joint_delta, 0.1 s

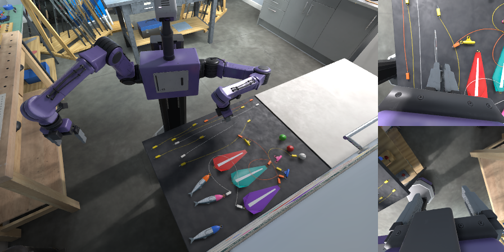R joints 151 -2 -42 81 49 -94 -14, 487 -467 274, 0 0 -100, 0 -100 0, 94. L joints 98 67 94 130 26 157 93, 368 291 151, -6 34 -94, 99 16 -1, 11. Torso joints 685. Base. Camera 957 -20 934, -58 9 -81, 14 99 1

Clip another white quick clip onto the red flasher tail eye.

R501500500502500500500500 L531338449357578396565489 B500500500
